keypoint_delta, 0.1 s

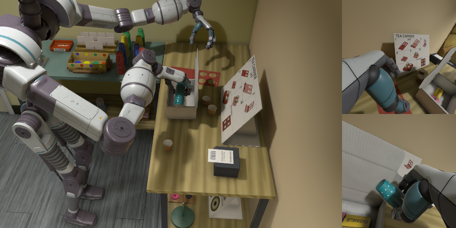R 50 1073 1252, 25 97 7, 94 -22 -25, 43, tips 21 24 153, 30 88 155, 6 88 154. L 172 1066 1663, -30 71 -64, -90 0 43, 78, tips 22 -9 153, 30 -107 155, 6 -107 154. Base. Camera 1279, 0 70 71, 100 0 0

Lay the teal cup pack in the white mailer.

R504516558501498460475507474t501510499i500494499m500497500 L499500500502501500502500501t500500500i500500500m500500500 B500500500
